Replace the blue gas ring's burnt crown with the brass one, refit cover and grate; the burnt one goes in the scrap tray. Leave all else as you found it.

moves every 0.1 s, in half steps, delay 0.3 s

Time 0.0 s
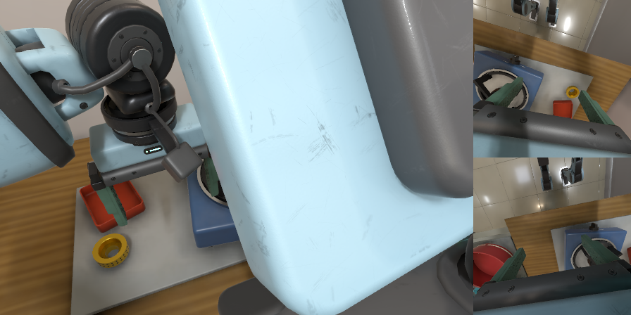C544 R552576329500600500407500463110e625537352 L474581313500600500407500463110e417542263

hold
B498497497
B493491490
B487483480
B482476472
B479472468
B479472469
B482476473
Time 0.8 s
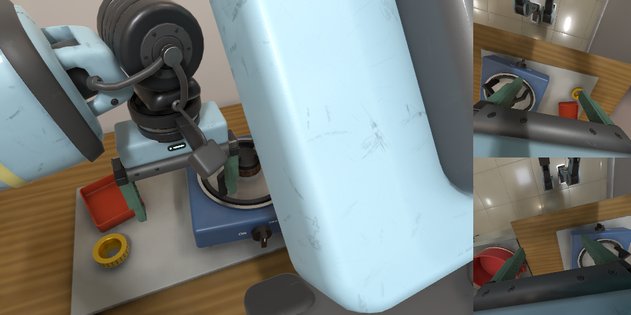C544 R561576327501600500406500467110e632537349 L483582314501600500406501466110e422542266

B487483480
B493492490
hold
hold
hold
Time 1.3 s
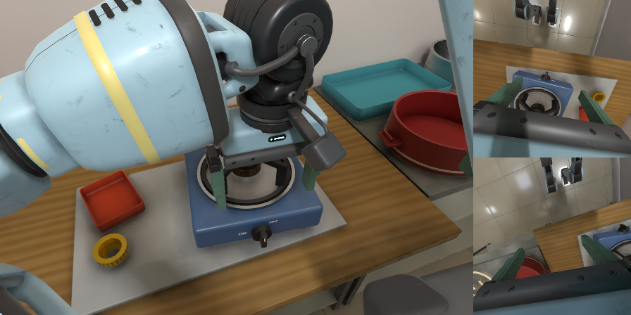C544 R586576321500600500403500476110e660537335 L507581316500600500403500476110e442542275

hold
hold
hold
hold
L492504516500490500477
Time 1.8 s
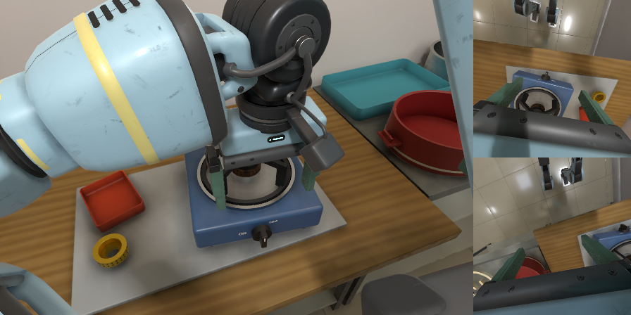C544 R586576321500600500403500476110e660537334 L506581316500600500403500476110e442542275

L487506534500478500500
L482510547500468500500
L478510554500464500500
L477510556500464500500
L477510556500464500500e510498514
L477512558500462500500
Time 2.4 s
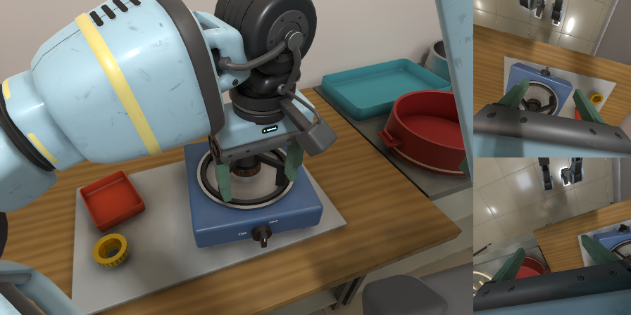C544 R586576321500600500403500476110e660537334 L504583322500600500408500462087e443543276

L477510558502462501500
L477514556502462501500
L478516554502464501500
L481522546500470500500
L486526537500478500500
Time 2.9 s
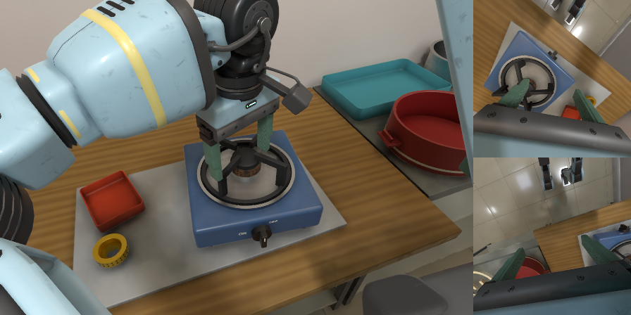C544 R586576321500600500403500476110e660537334 L497586338501600500427500432087e446543281

L491522520
L498516506502496501500
L500506500
hold
hold
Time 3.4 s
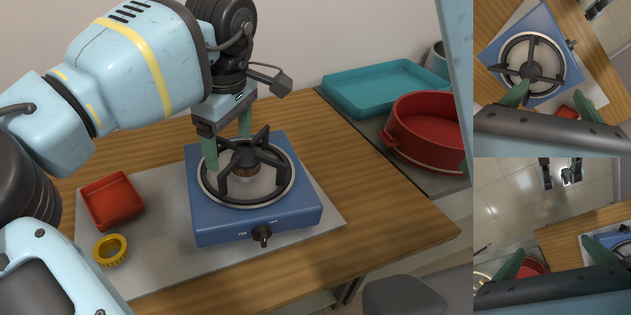C544 R586576321500600500403500476110e660537334 L493591349500600499445500417087e448546286

L499514502e500500500
L501528504e498504499
L501534504
L499534502
L500532500
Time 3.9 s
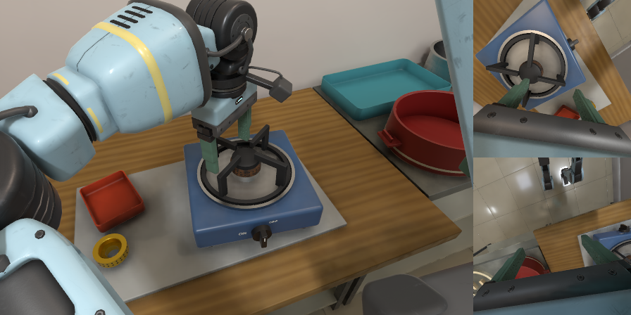C544 R586576321500600500403500476110e660537334 L493593349500600500445500416087e448546286

L500528500
L500522500
L500516500498500499460
L500510500500500500460
L500506500500500500460
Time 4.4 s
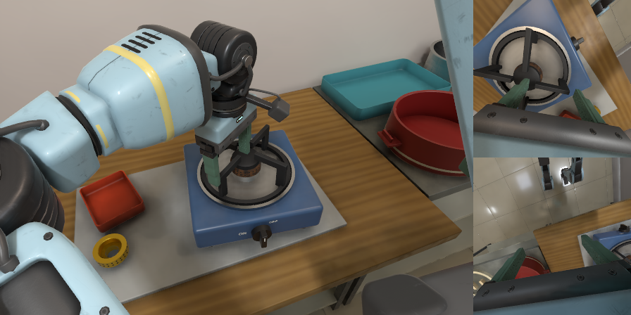C544 R586576321500600500403500476110e660537334 L493602349500600500445500416087e447550287

L500502500500500500460
L500502500500500500490
L500502500500500500490
L500502500500500500490
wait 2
L500486500
L502466501
L509438505500504500500
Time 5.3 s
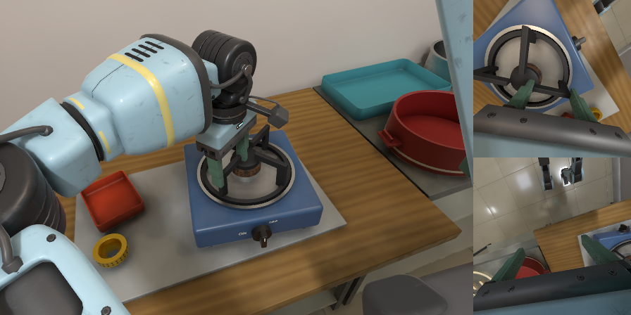C544 R586576321500600500403500476110e660537334 L493604349500600500445500416069e447551287

L523416508503506499500
L548428514505508497500e532464517
L571452521505510497500e545470530
L588480527503512499500e558482542
L600496529503512499500e566492549
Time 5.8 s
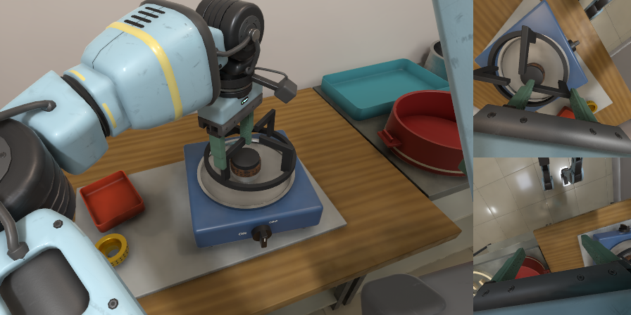C544 R585576321500600500403500476110e660537334 L496592350499600498443498418069e450547288

L602508529503512499500e568498548
L600512529503512499500e572500545
L598520528503512497500e572508543
L598526528503512497500e573514539
L598530528503512499500e579520536
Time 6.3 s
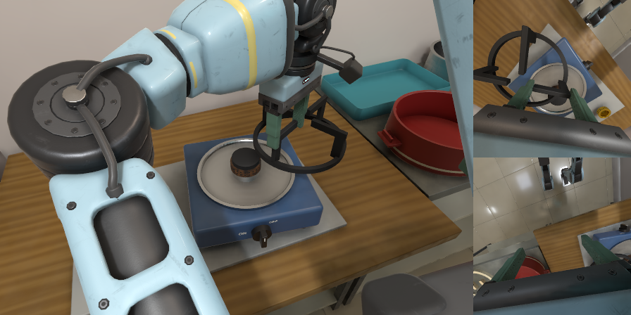C544 R586576321500600500403500476110e660537334 L521590358499600499434498425069e467542300

L594532527503512499500e580522533
L587546524503512497500e571530528
L573562522503512497500e562534523
L549580516501512498500
L530586510501510498500
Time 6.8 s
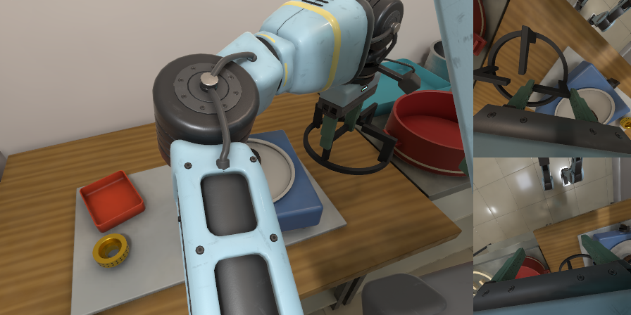C544 R586576321500600500403500476110e660537334 L547599365499600499426499433069e490547312

L513576504503508497500
L504558501
L500538500
L500524500
L502514501
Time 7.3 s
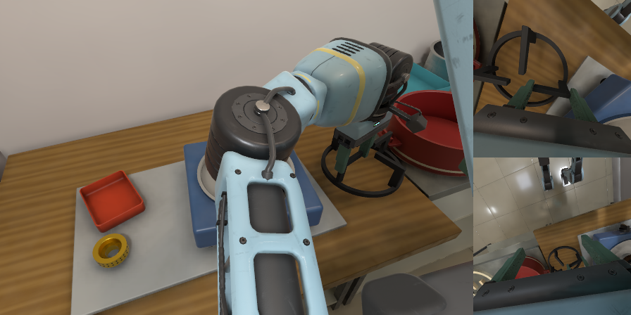C544 R586576321500600499403500476110e660537334 L558621368499600499420499440069e501559316

L500508500
L500504500
L500506500501500498519
hold
hold
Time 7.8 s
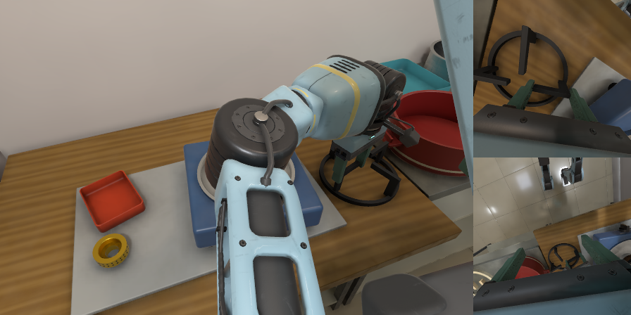C544 R586576321500600500403500476110e660537334 L558627368500600500420500440069e501563317

hold
hold
hold
L500486500
L496466499500498500500
L486444498500488500500
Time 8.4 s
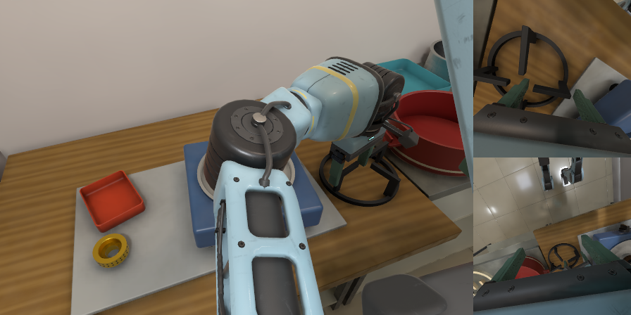C544 R586576321500600500403500476110e660537334 L558628368500600500420500440088e500563317

L472430495500478500493
L446434493500472500500
L423446491500468500500e435460479
L409458489500466500500e427464474
L405466488499468502500
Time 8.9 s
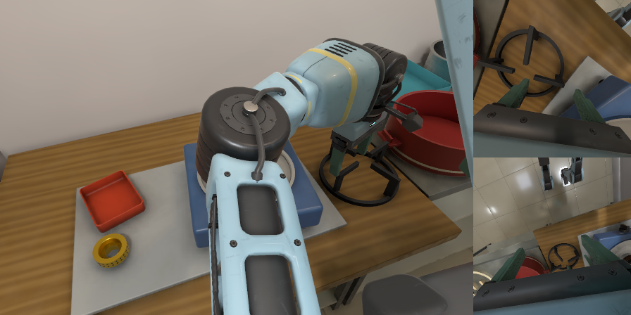C544 R586576321500600500403500476110e660537334 L555617368500600500425500433085e497557316

L403472487497468501500
L403474487498466499500
L403472489500468500500
L403472489500468500500
L409476489500470500500e446486461
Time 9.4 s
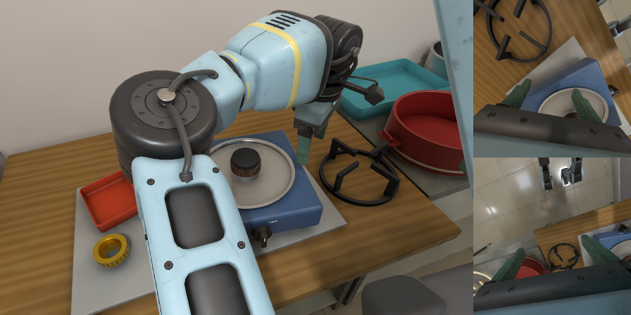C544 R586576321500600500403500476110e661538334 L531605365500600500449500414081e478549308

L417482489499472502500e455488464
L439496493499482502500e468500477
L464510494500492500500e480506489
L484514499500496500500e489506494
L494512500e496504499
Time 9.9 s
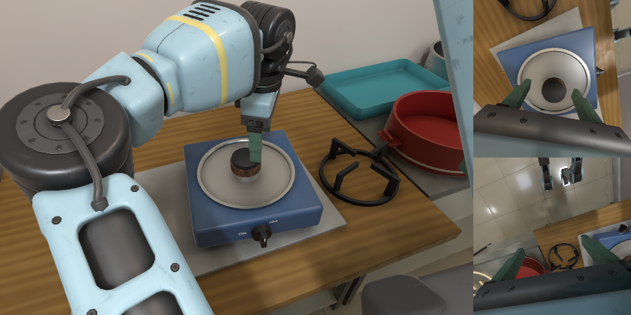C544 R586576321500600500403500476110e660537334 L505599362500600500476500403081e461546298

hold
hold
hold
L500514500
L499528502
